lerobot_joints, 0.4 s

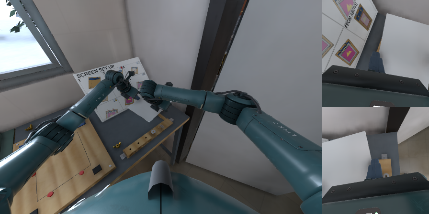R joints 76 4 -86 77 -133 102 109, 542 -23 91, 39 -33 -86, -64 -77 1, 0. L joints 55 24 -43 75 -127 78 -7, 634 143 93, 40 -30 -87, -62 -79 -1, 0. Torso joints 372. Base. Head 0 43. Camera 112 0 506, 73 0 -68, 0 -100 0
{"right_j1.pos": 76.3, "right_j2.pos": 4.5, "right_j3.pos": -85.9, "right_j4.pos": 77.3, "right_j5.pos": -132.7, "right_j6.pos": 101.5, "right_j7.pos": 108.9, "right_grip.pos": 0, "left_j1.pos": 55.5, "left_j2.pos": 24.1, "left_j3.pos": -43.0, "left_j4.pos": 75.2, "left_j5.pos": -127.2, "left_j6.pos": 77.6, "left_j7.pos": -6.8, "left_grip.pos": 0, "t1.pos": 372.3, "forward.pos": 0.0, "left.pos": 0.0, "turn_left.pos": 0.0, "pan.pos": 0.0, "tilt.pos": 43.0}

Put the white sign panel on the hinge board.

{"right_j1.pos": 78.6, "right_j2.pos": 7.3, "right_j3.pos": -86.2, "right_j4.pos": 84.5, "right_j5.pos": -130.0, "right_j6.pos": 101.8, "right_j7.pos": 108.1, "right_grip.pos": 0, "left_j1.pos": 53.2, "left_j2.pos": 27.0, "left_j3.pos": -42.3, "left_j4.pos": 85.4, "left_j5.pos": -128.2, "left_j6.pos": 81.5, "left_j7.pos": 2.3, "left_grip.pos": 0, "t1.pos": 372.7, "forward.pos": -0.2, "left.pos": 0.0, "turn_left.pos": 0.0, "pan.pos": 0.0, "tilt.pos": 43.0}
